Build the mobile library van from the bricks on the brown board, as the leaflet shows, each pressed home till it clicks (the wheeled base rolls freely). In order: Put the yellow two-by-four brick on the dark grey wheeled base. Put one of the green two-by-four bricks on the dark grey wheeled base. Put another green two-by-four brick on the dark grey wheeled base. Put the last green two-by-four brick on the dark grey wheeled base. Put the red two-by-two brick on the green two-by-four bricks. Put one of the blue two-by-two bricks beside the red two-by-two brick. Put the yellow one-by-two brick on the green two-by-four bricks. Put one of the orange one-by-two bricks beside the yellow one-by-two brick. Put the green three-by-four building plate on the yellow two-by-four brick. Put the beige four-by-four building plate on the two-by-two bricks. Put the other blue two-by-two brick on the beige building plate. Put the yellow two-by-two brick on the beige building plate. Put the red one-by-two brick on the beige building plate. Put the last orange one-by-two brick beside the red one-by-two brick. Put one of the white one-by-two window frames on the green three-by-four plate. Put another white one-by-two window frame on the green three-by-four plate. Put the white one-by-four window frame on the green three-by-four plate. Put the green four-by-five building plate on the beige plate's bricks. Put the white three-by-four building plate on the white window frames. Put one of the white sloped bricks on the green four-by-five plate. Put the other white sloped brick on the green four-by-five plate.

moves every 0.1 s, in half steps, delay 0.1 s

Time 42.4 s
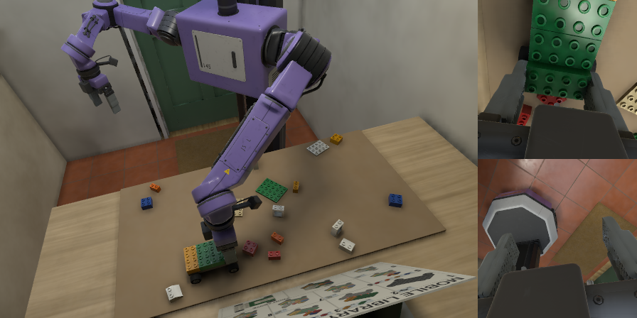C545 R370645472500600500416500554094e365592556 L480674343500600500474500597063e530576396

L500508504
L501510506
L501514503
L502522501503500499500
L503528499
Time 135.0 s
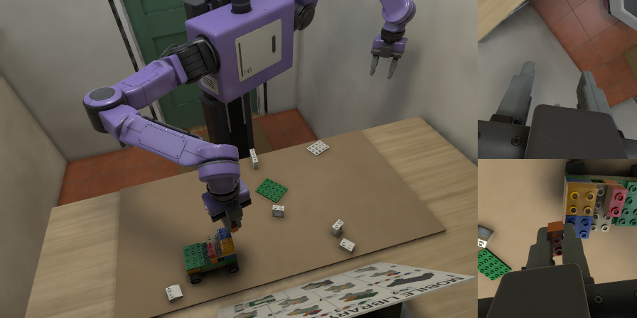C545 R482654348501600500409501458015e414597398 L616646489500600500415500553049e569535528

R443514489501524503500
R467516493501514503500
hold
hold
hold
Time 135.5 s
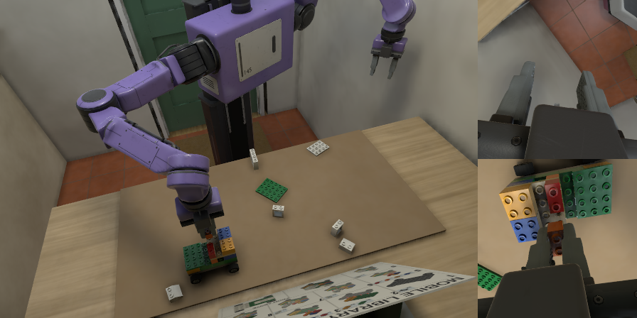C545 R469656346500600500403500475015e408601402 L616646489500600500415500553049e568535528

R500502500
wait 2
R499506497
R498512496
R498526496
R499538497
R498536499
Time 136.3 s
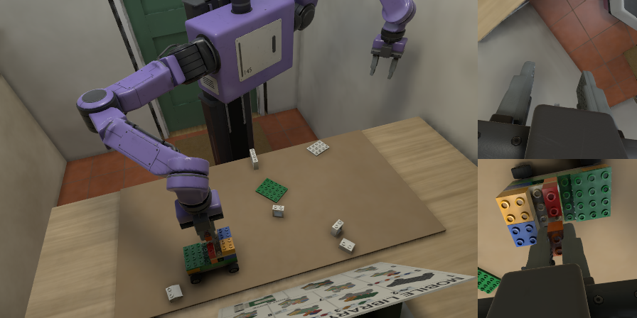C545 R469658345500600500403500475015e408601402 L616646489500600500415500553049e568535528

R498526499498502499500
R501514498
R501510498
R501510498
R499512497
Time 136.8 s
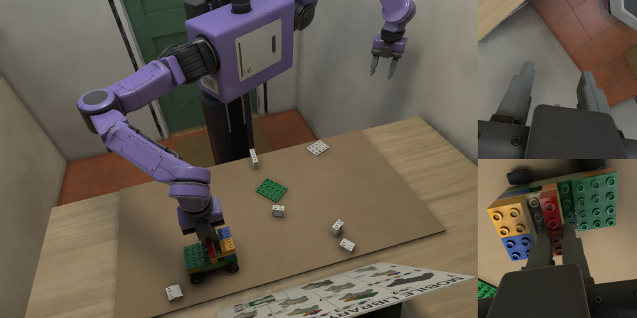C545 R469663345500600500403500476015e408601402 L616646489500600500415500553049e568535528

R498518496502500501500
R497520498
hold
R497518498
hold
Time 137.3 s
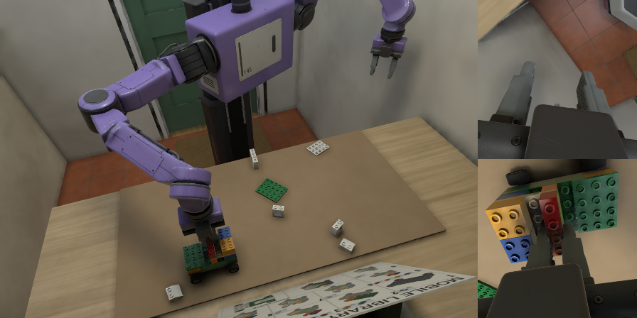C545 R469664345500600499403500476015e408601402 L616646489500600500415500553049e568535528

hold
hold
hold
R498510499
R500504500
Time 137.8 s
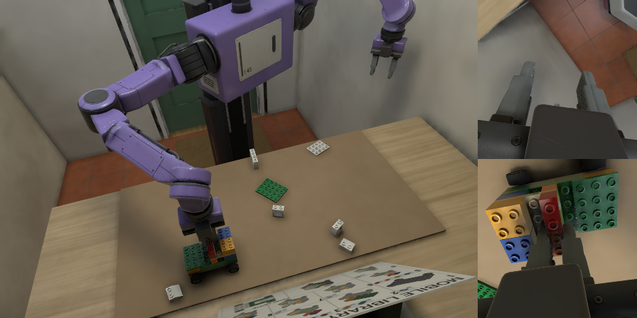C545 R469664345500600499403500476015e408601402 L616646489500600500415500553049e569535528

R500504500500500500500
R500504500500500500515
R500504500500500500508
hold
R500502500
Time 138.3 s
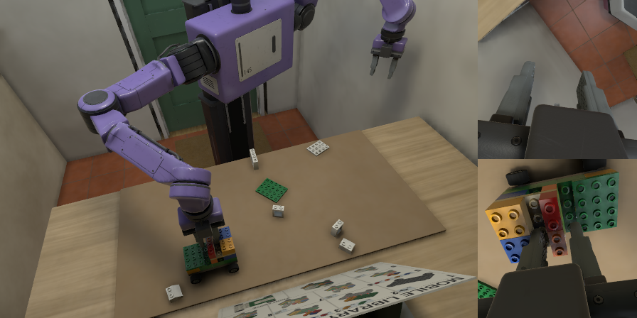C545 R469664345500600500403500476022e408601402 L616646489500600500415500553049e568535528

R498500499
R500490500
R500476500
R502464501500498500500
R508460503500494500500
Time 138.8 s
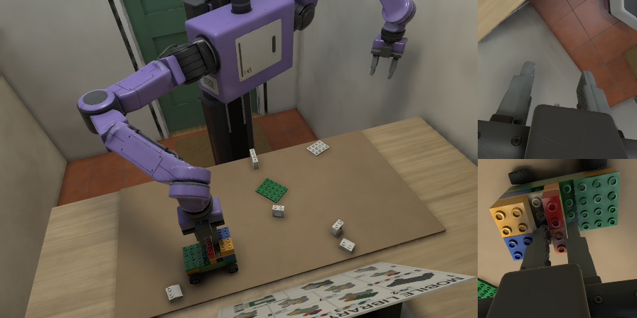C545 R469662345500600500403500476023e408601402 L616646489500600500415500553049e568535528

R527470506500482500500
R550486508500466500500
R582498512500442500500e548484466
R608502517500422500500
R631502522500408500500
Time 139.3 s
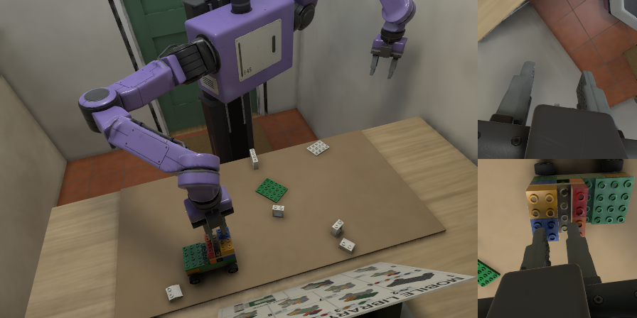C545 R477656346500600500410500457023e412598399 L616646489500600500415500553049e568535528

R642502523500400500500
R650502525500394500500
R650502525500392500500e619492462
R650502525501392498500e621504471
R650504525499392497500
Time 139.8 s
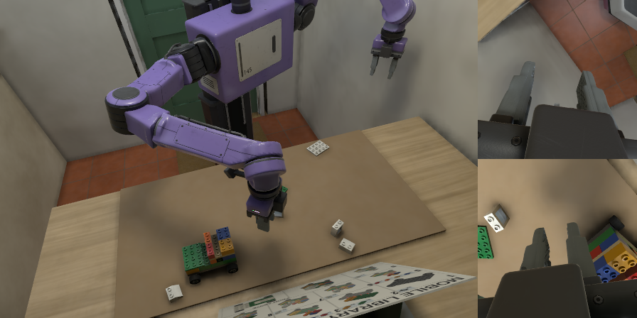C545 R508656351499600500466500406023e435593389 L616646489500600500415500553049e568534528

R650516525499394497500
R646532525498396499500
R631556522498408499500e623540508
R611574516499422497500e607554514
R579572510499444497500e578550515
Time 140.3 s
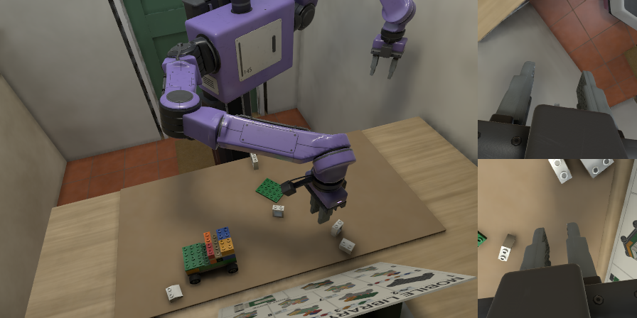C545 R542661356499600501546501411023e464597387 L616646489500600500415500553049e568534528

R551554506497462498500e551534514
R525530502497482498500
hold
hold
hold
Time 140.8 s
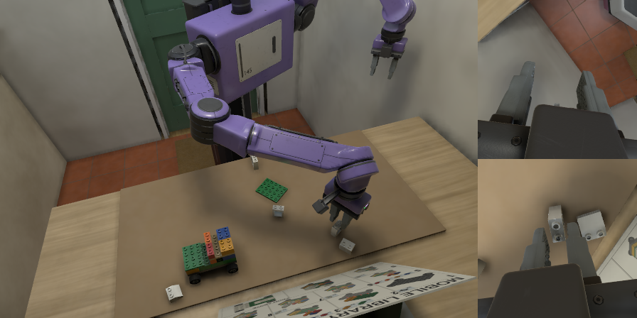C545 R553672358500600500569500428023e476605389 L616646489500600500415500553049e568535528

R498502499500500500500
hold
R500512500
R499530502500502500500
R497544501500504500500
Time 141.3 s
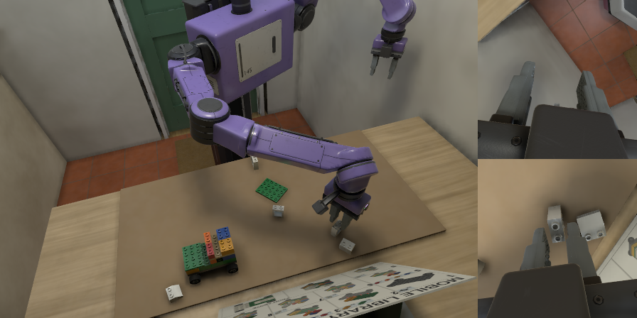C545 R553673358500600500569500428023e476605389 L616646489500600500415500553049e568535528

R497544501
R500532500
hold
R500506500
hold
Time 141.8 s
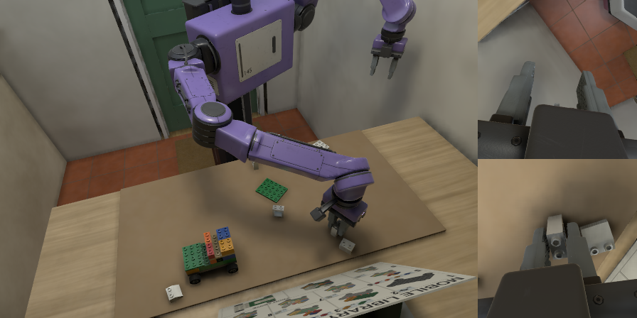C545 R553680358500600500568500426023e477608390 L616646489500600500415500553049e568535528

hold
R500502500500500500478
hold
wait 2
R500494500
R500482500
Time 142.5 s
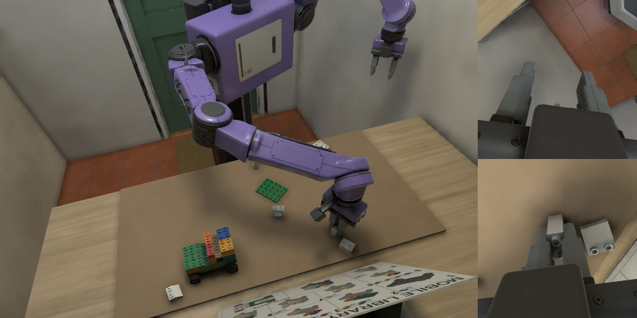C545 R553680358500600500568500426015e477608390 L616646489500600500415500553049e568535528

R494458498
R482430498500502500500e470470491
R461408494500506500500e447458487
R433398490500510500500e423456484
R401406484502516501500
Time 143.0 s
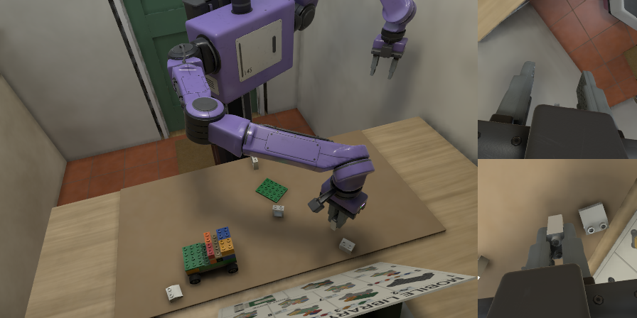C545 R550668358500600499567499425015e472603388 L616646489500600500415500553049e568535528

R373426480502520501500
R355452478502522501500
R345478479502522501500
R343494478503524502500e367506519
R343502478503524502500e373518528
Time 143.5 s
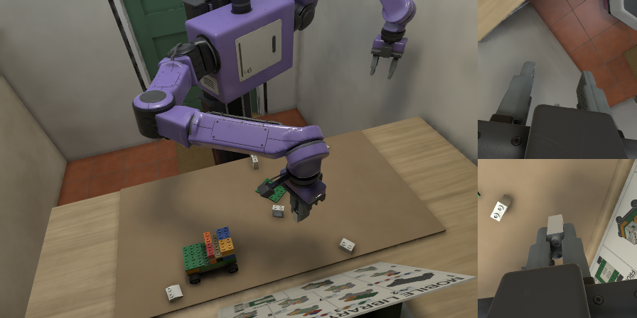C545 R523653353501600499555498417015e445595387 L616646489500600500415500553049e569535528

R343504478502524501500
R343504478502524501500
R341504477501524503500
R344504476501524503500
R355504478501522503500
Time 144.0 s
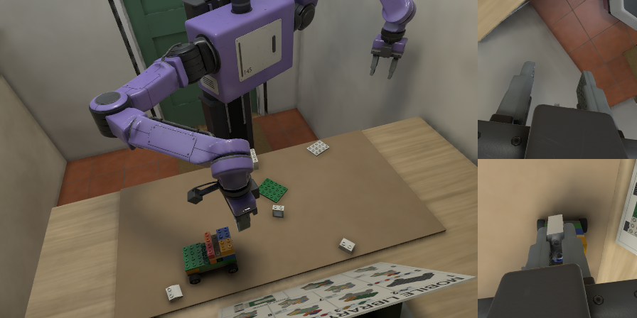C545 R484653348501600499537499407015e413600398 L616646489500600500415500553049e569535528

R374502481502518501500
R400504486502514501500
R431502489502510501500
R459502493
R481502497499504502500
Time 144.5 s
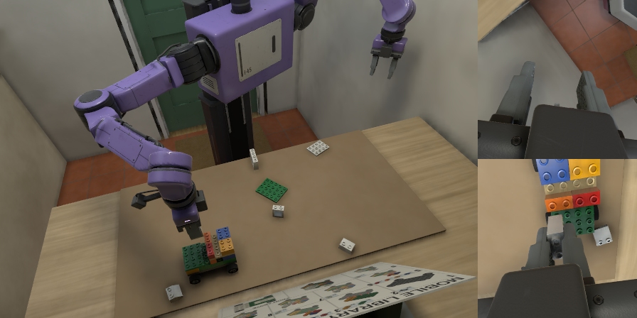C545 R461653345501600500526500403015e403603406 L616646489500600500415500553049e569535528

hold
hold
hold
R500520500
R497536501
